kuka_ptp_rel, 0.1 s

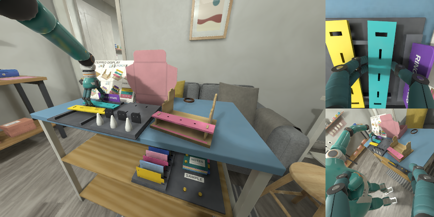R joints 71 62 -13 111 125 -82 97, 382 -94 412, -8 83 -55, 88 -20 -43, 126, tips 0 -75 146, 12 74 147, -12 74 147. L joints 69 92 -112 45 -37 61 -23, 309 760 28, -1 0 -100, 90 43 -1, 44, tips 0 31 145, 12 -31 147, -12 -30 146. Torso joints 466. Base. Head 46 23. Camera 172 66 251, 64 66 -40, 72 -70 0

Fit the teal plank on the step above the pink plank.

L: PTP_REL {A1 1.10, A2 0.90, A3 -0.03, A4 0.84, A5 -1.05, A6 0.49, A7 0.55}
L: GRIP(29.4)
L: SET_thumb({thumb_x 0.0, thumb_y -1.6, thumb_z -0.5})
L: SET_index({index_x 0.0, index_y 1.3, index_z -1.2})
